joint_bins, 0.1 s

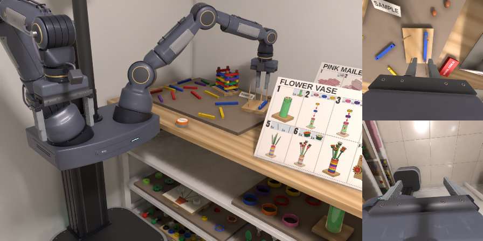R joints 4 10 2 88 -21 82 0, 428 -318 1089, 0 0 -100, 0 -100 0, 110. L joints 42 32 -26 60 4 72 38, 329 681 955, 0 0 -100, 98 20 0, 28. Torso joints 494. Base. Camera 1147 -650 1426, -65 65 -39, 70 71 0

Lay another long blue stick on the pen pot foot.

128 128 128 128 128 128 128 255 129 117 129 140 124 125 112 66 128 128 128 128
